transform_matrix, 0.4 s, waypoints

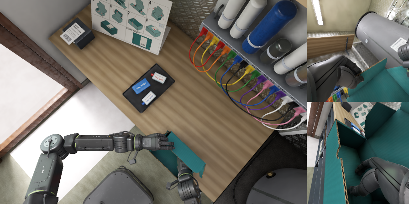R 537 -21 17, 6 1 -100, 69 72 5, 38, tips 13 14 105, 20 65 106, 6 65 105, -8 33 56, -18 33 50. L 546 70 224, 61 -66 -44, -32 30 -90, 0, tips 15 -35 103, 20 -46 106, 5 -43 103, -8 -35 47, -18 -35 43. Base. Camera 492 118 1059, 16 15 -98, 70 -72 0
right matrix: -0.718 0.693 0.059 0.537 0.695 0.719 0.006 -0.021 -0.038 0.045 -0.998 0.017; gripper: 0.038; thumb: 0.013 0.014 0.105; index: 0.020 0.065 0.106; middle: 0.006 0.065 0.105; ring: -0.008 0.033 0.056; little: -0.018 0.033 0.050
left matrix: -0.720 -0.323 0.614 0.546 -0.693 0.297 -0.657 0.070 0.030 -0.899 -0.438 0.224; gripper: 0.000; thumb: 0.015 -0.035 0.103; index: 0.020 -0.046 0.106; middle: 0.005 -0.043 0.103; ring: -0.008 -0.035 0.047; little: -0.018 -0.035 0.043
base: 0.000 0.000 0.000

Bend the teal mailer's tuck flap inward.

right matrix: -0.717 0.694 0.065 0.537 0.697 0.717 0.014 -0.022 -0.037 0.056 -0.998 0.006; gripper: 0.039; thumb: 0.018 0.013 0.106; middle: 0.006 0.066 0.105; little: -0.017 0.033 0.050
left matrix: -0.725 -0.362 0.586 0.544 -0.686 0.307 -0.660 0.069 0.059 -0.880 -0.471 0.227; gripper: 0.001; thumb: 0.015 -0.032 0.103; index: 0.020 -0.048 0.106; middle: 0.004 -0.045 0.104; ring: -0.009 -0.035 0.047
